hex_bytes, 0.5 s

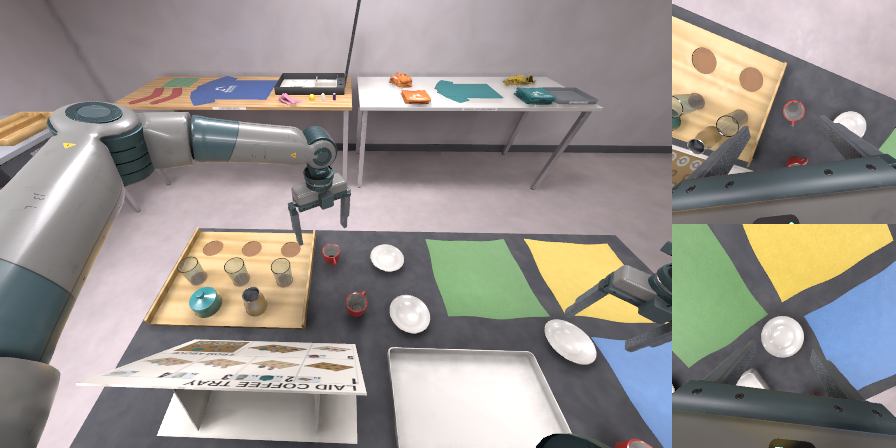R 592 568 220, 0 100 0, 75 0 -67, 100. L -43 520 476, 0 100 0, 88 1 47, 128. Base. Camera 681, -1 72 70, 100 1 0

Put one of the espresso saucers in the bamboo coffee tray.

8038038028008008003775A4D6F8AE7FB7E894D000800800800
